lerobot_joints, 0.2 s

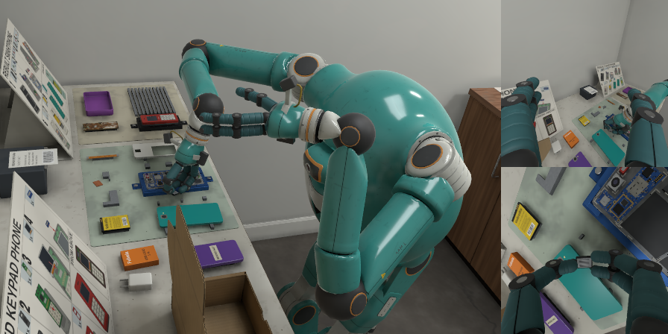R joints 79 73 -60 132 -116 81 45, 455 -192 42, 38 5 -93, -77 -55 -34, 17, tips 0 -18 130, 12 16 131, -12 16 131. L joints 71 29 9 136 -121 87 -71, 459 60 403, 63 -78 -7, -78 -63 1, 126, tips 0 75 145, 12 -74 147, -12 -74 147. Torso joints 435. Base. Camera 876 842 846, -44 -72 -54, -88 47 10
{"right_j1.pos": 79.2, "right_j2.pos": 72.9, "right_j3.pos": -59.7, "right_j4.pos": 132.0, "right_j5.pos": -115.6, "right_j6.pos": 81.5, "right_j7.pos": 45.0, "right_grip.pos": 13, "right_thumb_x.pos": 0.0, "right_thumb_y.pos": -17.8, "right_thumb_z.pos": 129.5, "right_index_x.pos": 11.5, "right_index_y.pos": 16.2, "right_index_z.pos": 130.9, "right_middle_x.pos": -11.5, "right_middle_y.pos": 16.2, "right_middle_z.pos": 130.7, "left_j1.pos": 71.0, "left_j2.pos": 28.8, "left_j3.pos": 9.3, "left_j4.pos": 136.4, "left_j5.pos": -120.9, "left_j6.pos": 86.8, "left_j7.pos": -70.9, "left_grip.pos": 100, "left_thumb_x.pos": 0.0, "left_thumb_y.pos": 75.2, "left_thumb_z.pos": 145.4, "left_index_x.pos": 11.5, "left_index_y.pos": -74.1, "left_index_z.pos": 146.5, "left_middle_x.pos": -11.5, "left_middle_y.pos": -74.1, "left_middle_z.pos": 146.5, "t1.pos": 435.3, "forward.pos": 0.0, "left.pos": 0.0, "turn_left.pos": 0.0}

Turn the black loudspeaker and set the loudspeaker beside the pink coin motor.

{"right_j1.pos": 77.6, "right_j2.pos": 76.7, "right_j3.pos": -56.5, "right_j4.pos": 130.5, "right_j5.pos": -99.1, "right_j6.pos": 86.6, "right_j7.pos": 61.4, "right_grip.pos": 11, "right_thumb_x.pos": 0.0, "right_thumb_y.pos": -15.1, "right_thumb_z.pos": 129.0, "right_index_x.pos": 11.5, "right_index_y.pos": 14.5, "right_index_z.pos": 130.5, "right_middle_x.pos": -11.5, "right_middle_y.pos": 14.6, "right_middle_z.pos": 130.4, "left_j1.pos": 70.3, "left_j2.pos": 28.6, "left_j3.pos": 9.1, "left_j4.pos": 136.4, "left_j5.pos": -121.1, "left_j6.pos": 86.6, "left_j7.pos": -71.1, "left_grip.pos": 100, "left_thumb_x.pos": 0.0, "left_thumb_y.pos": 75.2, "left_thumb_z.pos": 145.4, "left_index_x.pos": 11.5, "left_index_y.pos": -74.1, "left_index_z.pos": 146.5, "left_middle_x.pos": -11.5, "left_middle_y.pos": -74.1, "left_middle_z.pos": 146.5, "t1.pos": 437.0, "forward.pos": 0.0, "left.pos": 0.0, "turn_left.pos": 0.0}
